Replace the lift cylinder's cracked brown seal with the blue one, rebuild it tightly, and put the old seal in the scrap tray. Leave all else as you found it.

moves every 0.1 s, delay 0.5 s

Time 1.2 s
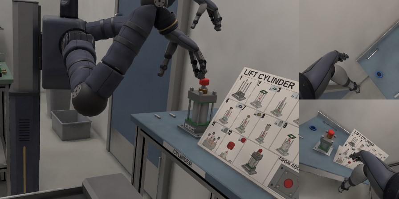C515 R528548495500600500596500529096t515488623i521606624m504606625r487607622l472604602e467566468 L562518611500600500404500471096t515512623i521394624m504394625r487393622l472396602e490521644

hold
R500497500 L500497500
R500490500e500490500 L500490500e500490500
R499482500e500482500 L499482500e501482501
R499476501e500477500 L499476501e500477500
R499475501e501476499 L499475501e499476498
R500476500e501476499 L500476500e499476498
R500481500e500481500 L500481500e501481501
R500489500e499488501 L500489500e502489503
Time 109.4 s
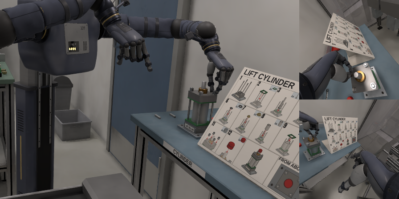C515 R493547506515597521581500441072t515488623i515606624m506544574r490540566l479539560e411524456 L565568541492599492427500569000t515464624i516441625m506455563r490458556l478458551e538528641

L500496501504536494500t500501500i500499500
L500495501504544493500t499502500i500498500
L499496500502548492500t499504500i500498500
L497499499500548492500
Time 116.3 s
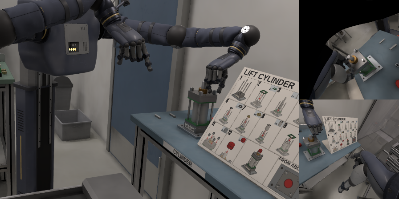C515 R493546507515597521581500441072t515488623i515606624m506544574r490540566l479539560e411524456 L565568541501600494594501535010t515471625i515436625m506456574r490459565l479461559e533530601

Lt501491497i501508497m500500499r500500499l500500499
Lt502484495i502513495m500500497r500500497l501500497
Lt502481493i503517493
L500500501500491500500m500500497r500500497
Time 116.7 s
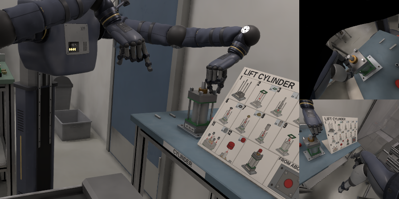C515 R493547506515597521581500441072t515488623i515606624m506544574r490540566l479539560e411524456 L565568541502600495593500536003t515466625i515440626m506456574r490459566l479461560e533530601

L500500500500474500500m500500497r500500497l501500497e513512540
L500499500499461499500m500500497
L500500501499453499500t502483494m500500497r500500497
L500500500499448500500m500500497r500499497l500500498
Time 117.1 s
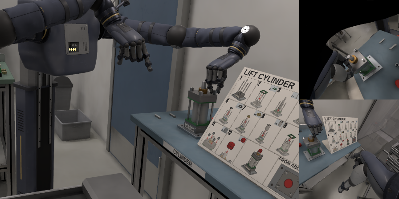C515 R493547506515597521581500441072t515488623i515606624m506544574r490540566l479539560e411524456 L565568541502600495593500536001t515465624i516441625m506456573r490459564l479461558e533530601

L500499500499447501500
L500499500500448503500m500500497r500499498l500499498e501497537
L501499500499450505500
L502499500498451507500
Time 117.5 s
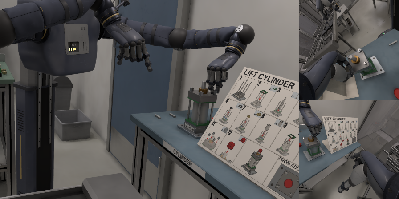C515 R493546506515597521581500441072t515488623i515606624m506544574r490540566l479539560e411524456 L565568541504600496576499565000t515464624i516442625m506456569r490460561l479461555e537534615

L501500501497451508500m500499497r500499499l500499499e498510508
L501500501496449508500e496527497
L501500501495454507500
L501499501497473504500r499499499l500499499e498512495
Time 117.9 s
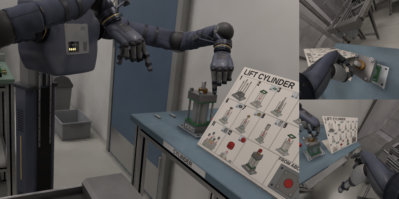C515 R493546507515597521581500441072t515488623i515606624m506544574r490540566l479539560e411524456 L565568541504600500509499600000t515464624i516441625m506456566r490459558l479461553e538537635

hold
hold
L501499500500500500500
hold
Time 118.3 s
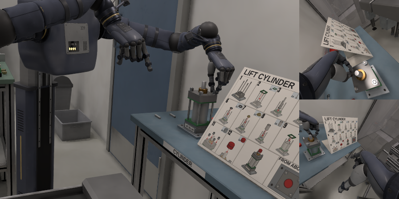C515 R493547507515597521581500441072t515488623i515606624m506544574r490540566l479539560e411524456 L565568541493600493433501574001t515464624i516441625m506455563r490458557l479459551e536543638

L500499500500503500500t501489496i502511496
L500498500502514498500t500497499i500503499
L500497500503526496500t500501500i500499500
L499496499504538494500t500502500i500498500
